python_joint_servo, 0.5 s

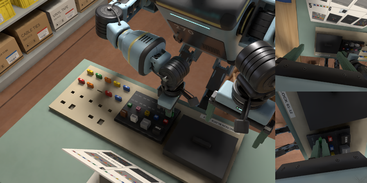R joints 130 -5 -95 82 96 -85 -11, 462 110 66, 0 0 -100, 99 11 0, 8. L joints 154 47 -97 80 108 -108 35, 555 332 285, 0 0 -100, 0 -100 0, 110. Torso joints 292. Camera 941 368 819, -49 -42 -76, -61 79 -3
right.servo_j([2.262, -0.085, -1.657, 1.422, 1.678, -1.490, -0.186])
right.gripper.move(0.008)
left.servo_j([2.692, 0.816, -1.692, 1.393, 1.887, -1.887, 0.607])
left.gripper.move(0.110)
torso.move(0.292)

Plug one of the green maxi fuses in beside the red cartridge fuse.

right.servo_j([2.228, -0.089, -1.678, 1.418, 1.649, -1.467, -0.186])
right.gripper.move(0.000)
left.servo_j([2.690, 0.814, -1.692, 1.388, 1.886, -1.887, 0.603])
